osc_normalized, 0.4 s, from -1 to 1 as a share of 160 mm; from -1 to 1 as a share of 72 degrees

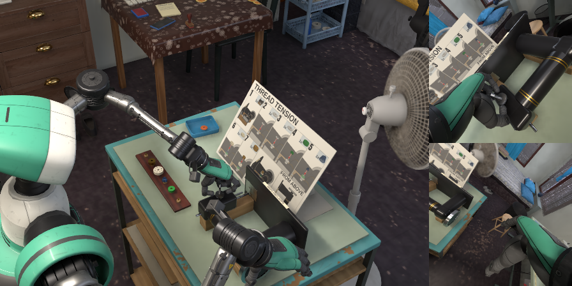R 407 -436 350, 0 0 -100, 100 0 0, 96, tips 15 -12 123, 21 106 124, 4 106 125, -13 107 122, -28 104 102. L 544 0 119, 0 -1 -100, -94 33 0, 21, tips 17 -22 107, 17 -72 108, 6 -44 68, -10 -41 60, -22 -41 54. Base. Camera -6 -906 1222, 38 66 -65, 87 -50 0

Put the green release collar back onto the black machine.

[0.000, 0.000, 0.000, 0.000, 0.000, 0.000, -1.00, 0.000, 0.000, 0.000, 0.000, 0.000, 0.000, 0.000, 0.000, 0.000, 0.000, 0.000, 0.000, 0.000, 0.000, 0.000, 0.002, -0.001, 0.020, 0.000, 0.000, 0.000, 0.58, 0.000, 0.000, 0.000, 0.000, 0.000, 0.000, 0.000, 0.002, 0.018, 0.000, 0.000, 0.009, -0.001, 0.005, 0.010, 0.000, 0.000, 0.000]
